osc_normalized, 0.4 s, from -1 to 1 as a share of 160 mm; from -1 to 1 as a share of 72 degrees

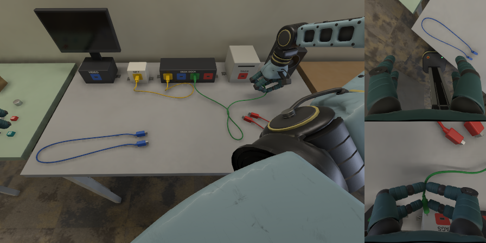R 269 -614 50, 0 1 -100, 55 83 1, 0, tips 19 -6 109, 19 8 109, -19 11 108, -19 -12 108. L 489 173 263, 0 0 -100, 0 -100 0, 112, tips 19 66 131, 19 -66 131, -19 -66 131, -19 66 131. Base. Head -40 55. Camera 108 -48 526, 44 -37 -82, -64 -77 0

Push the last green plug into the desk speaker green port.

[-0.204, -0.345, -0.095, -0.001, 0.001, -0.107, 1.00, 0.000, 0.000, 0.000, 0.000, 0.000, 0.000, 0.000, 0.000, 0.000, 0.000, 0.000, 0.000, 0.000, 0.000, 0.000, 0.000, 0.000, 0.000, -1.00, 0.000, 0.000, 0.000, 0.000, 0.000, 0.000, 0.000, 0.000, 0.000, 0.000, 0.000, 0.000, 0.000, 0.000, 0.000, 0.000, 0.000]
